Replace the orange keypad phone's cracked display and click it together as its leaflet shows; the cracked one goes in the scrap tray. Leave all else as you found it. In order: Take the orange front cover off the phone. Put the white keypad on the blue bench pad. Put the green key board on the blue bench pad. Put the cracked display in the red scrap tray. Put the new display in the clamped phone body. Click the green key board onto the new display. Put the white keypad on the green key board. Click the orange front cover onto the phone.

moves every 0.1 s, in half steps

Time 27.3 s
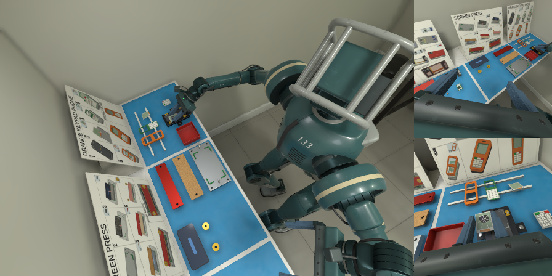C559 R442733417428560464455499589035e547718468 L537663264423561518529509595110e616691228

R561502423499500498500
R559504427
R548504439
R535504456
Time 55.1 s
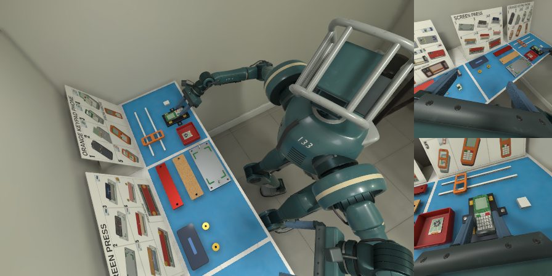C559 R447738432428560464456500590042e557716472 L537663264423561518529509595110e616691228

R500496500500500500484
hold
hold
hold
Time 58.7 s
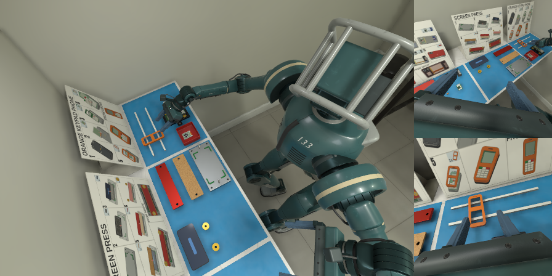C559 R423734405427558464455500590061e529721455 L537663264423561518529509595110e616691228

R454508445
R470512465
R485512482
R493510493498500501500
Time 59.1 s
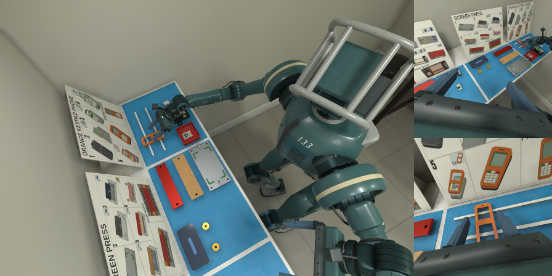C559 R416735396427558464455500590061e522722446 L537663264423561518529509595110e616691228

R499508498
R500506500
hold
hold
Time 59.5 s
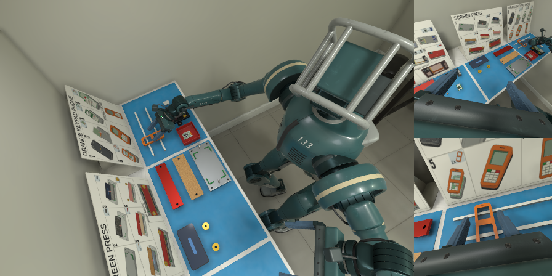C559 R415737396427557463455500590061e522723446 L537663264423561518529509595110e616691228

hold
R497514500
R493526497
R493526497
R493516497
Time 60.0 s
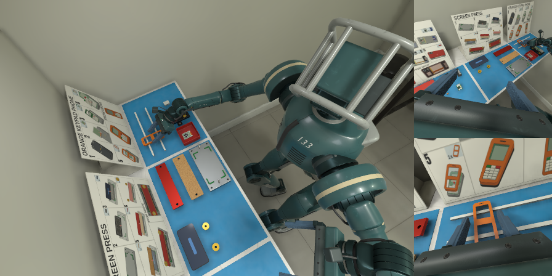C559 R414741396427557463455500589061e522723445 L537663264423561518529509595110e616691228

R496510498
R497506500
hold
hold
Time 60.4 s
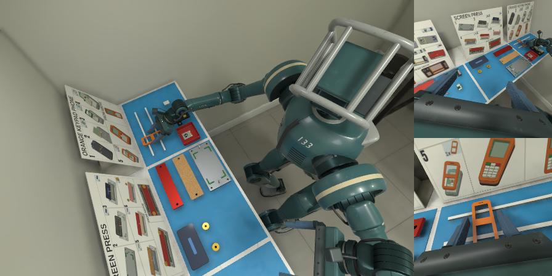C559 R414742395427557463455500589061e522724444 L537663264423561518529509595110e616691228

R500500500500502500476
hold
hold
hold
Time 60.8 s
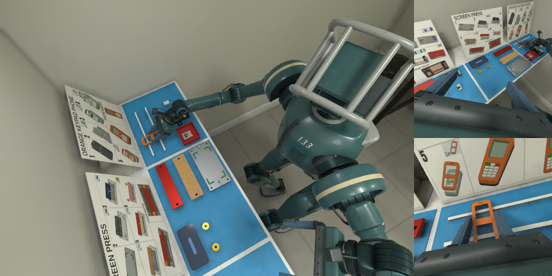C559 R414742395426557464456500590048e522724444 L537663264423561518529509595110e616691228

hold
hold
R501486502
R504470502
R513458515e503494515
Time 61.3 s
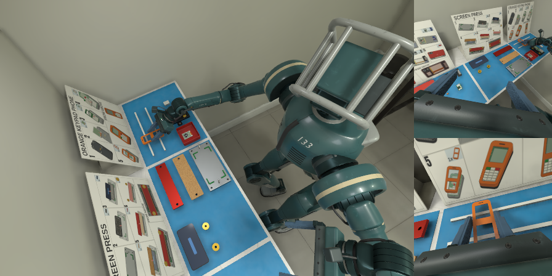C559 R414738396426557464456500590047e522723445 L537663264423561518529509595110e616691228

R528458532500498500500
R543472553
R555486567
R562496574
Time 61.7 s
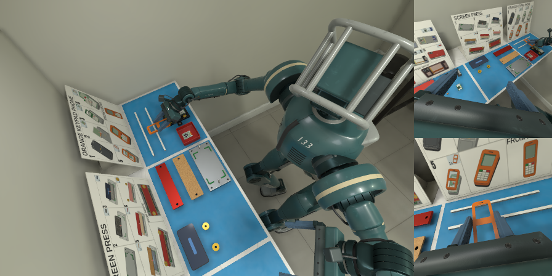C559 R424733408427557464456500590047e529721455 L537663264423561518529509595110e616691228

R564498577500498500500
R561500577
R557502570
R545508556
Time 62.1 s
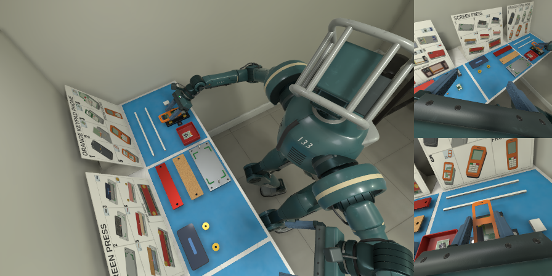C559 R437733424427557463455500589047e544716469 L537663264423561518530509595110e616691228

R533512540500498500500
R519514523
R508514511
R502512506
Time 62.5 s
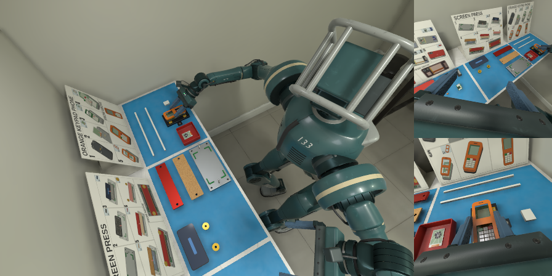C559 R441736429427557463455500589047e551714472 L537663264423561518529509595110e616691228

R500508503
R500504500
R500504500
hold
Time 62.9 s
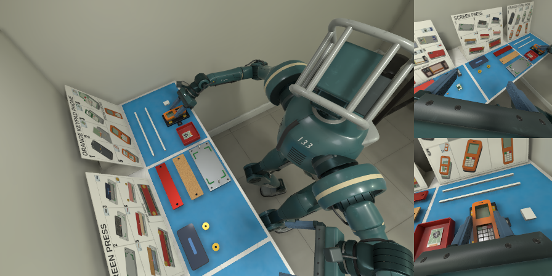C559 R441737429427557463455500589047e551714472 L537663264423561518529509595110e616691228

hold
hold
R502500499500502500500
R502502499
R500506500
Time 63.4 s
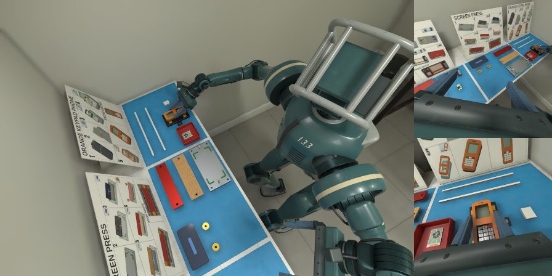C559 R441737429427557463455500590047e551714472 L537663264423561518529509595110e616691228

R500510500
R500510500
R500510500
R500508500
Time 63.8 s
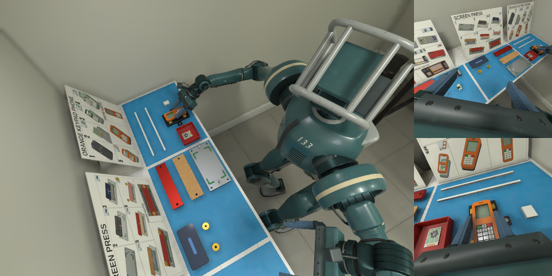C559 R441739429427557463455500589047e552715472 L537663264423561518529509595110e616691228

R501508502
hold
hold
hold
R502510503
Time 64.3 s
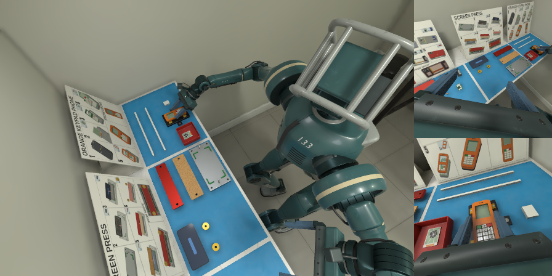C559 R441739429426557463455500589047e552715471 L537663264423561518529509595110e616691228

R504514502
R505520504
R505526504
R508530504
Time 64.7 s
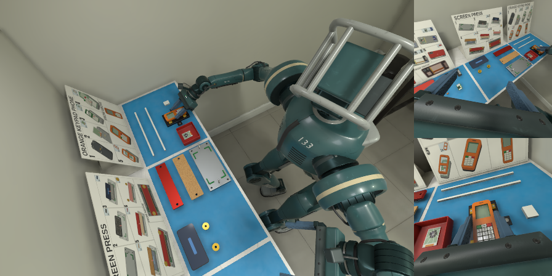C559 R441739429425555463455500589047e553716471 L538663264423561518529508595110e616691228

R508532504
hold
hold
R505522504
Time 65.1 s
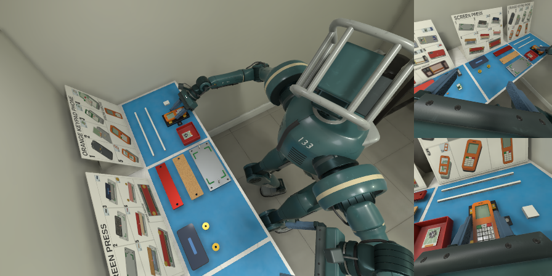C559 R441740429425554463455500589047e553716471 L538663264423561518529508595110e616691228

R505512504
R504504502
R501498502
R501496502
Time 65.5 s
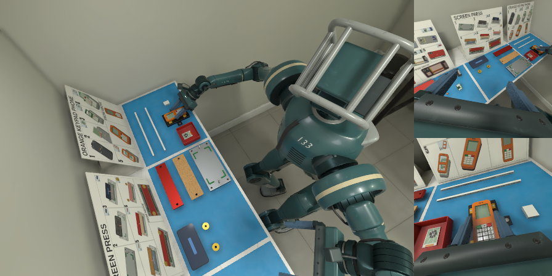C559 R441740429426557463455500589047e552716471 L537663265423561518529509595110e616691228

hold
hold
R500500500500500500500
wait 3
R500500500500500500510
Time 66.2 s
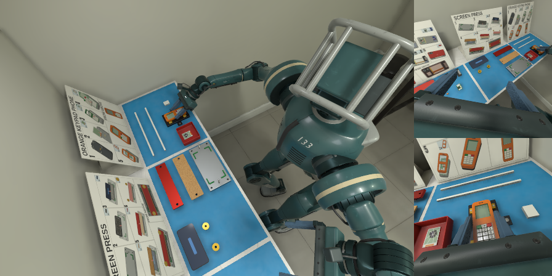C559 R441740429426557463455500589047e552716471 L537663264423561518529509595110e616691228

hold
hold
hold
R500494500
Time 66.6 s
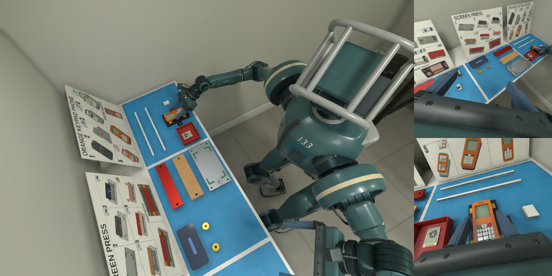C559 R441740429427557463455500589057e552716471 L537663264423561518529509595110e616691228

R501478502
R505458504502502499540
R513440505502500499540
R519428506500500500540
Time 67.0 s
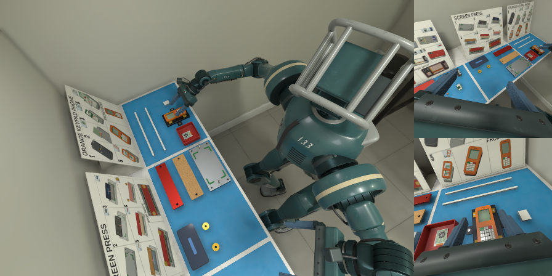C559 R442729430426557464456500590074e552712474 L537663264423561518529509595110e616691228

R522428507500500500540
R520438508
R513458505
R508474504
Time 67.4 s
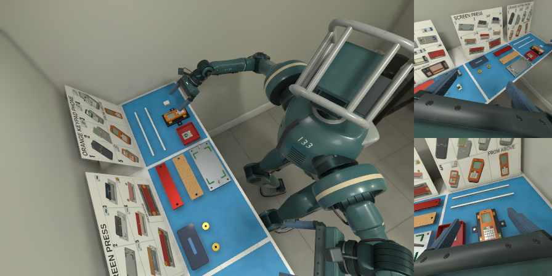C559 R446718431426557464456500590109e553707477 L537663264423561518529509595110e616691228

R504486502
R503492500
hold
R501498502
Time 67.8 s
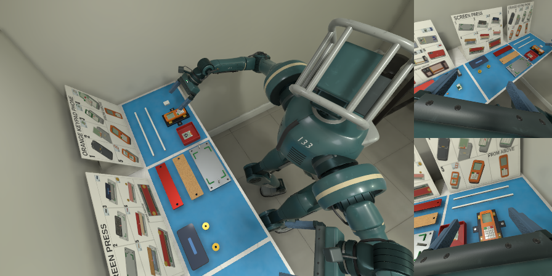C559 R446716432426557464456500590110e553707477 L537663264423561518529509595110e616691228

hold
hold
hold
hold
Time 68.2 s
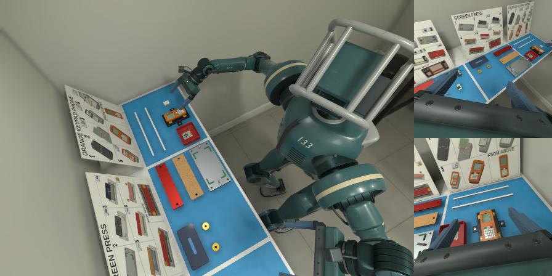C559 R446716432426557464456500590110e553707477 L537663264423561518529509595110e616691228

hold
hold
hold
hold
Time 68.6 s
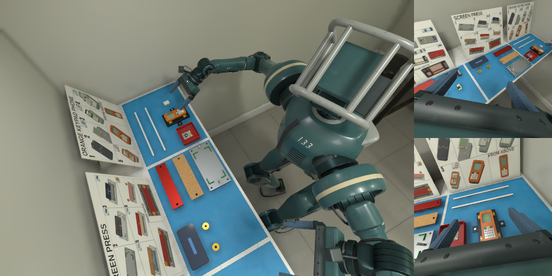C559 R446716432426557464456500590110e553707477 L537663264423561518529509595110e616691228

done
